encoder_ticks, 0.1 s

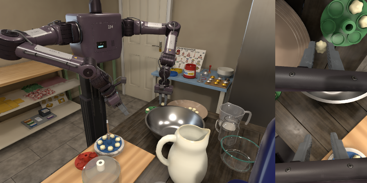R joints 92 63 -115 122 -37 -9 -99, 438 -122 155, 27 46 -85, 87 -50 1, 35. L joints 89 48 -120 107 -60 -10 -99, 410 221 59, 1 0 -100, -91 -41 -1, 22. Torso joints 911. Base. Camera 1023 -602 618, -65 63 -43, 70 72 0
3093,2760,737,3441,1629,1946,927,35,3057,2595,679,3268,1367,1932,924,22,911,0,0,2048

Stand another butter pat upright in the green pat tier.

3093,2759,737,3441,1629,1946,927,35,3029,2586,693,3341,1351,1878,1068,21,911,0,0,2048
